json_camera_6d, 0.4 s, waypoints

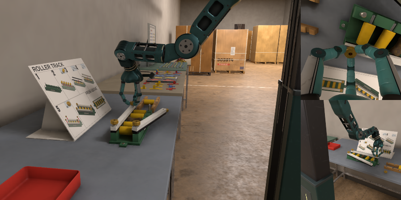R -81 9 1124, 0 98 22, -36 20 -91, 21, tips 0 -19 151, 16 9 151, -16 9 151. Base. Camera 349, 0 -97 -23
{"arm": {"position": [-0.081, 0.009, 1.124], "rotation": [0.931, 0.075, -0.357, -0.365, 0.202, -0.909], "gripper": 0.021, "thumb": [0.000, -0.019, 0.151], "index": [0.016, 0.009, 0.151], "middle": [-0.016, 0.009, 0.151]}, "base": [0.000, 0.000, 0.000]}

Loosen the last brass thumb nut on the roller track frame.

{"arm": {"position": [-0.080, 0.009, 1.125], "rotation": [0.860, -0.113, 0.497, 0.510, 0.200, -0.837], "gripper": 0.006, "thumb": [0.000, -0.006, 0.145], "index": [-0.001, -0.001, 0.142], "middle": [0.000, -0.001, 0.142]}, "base": [0.000, 0.000, 0.000]}
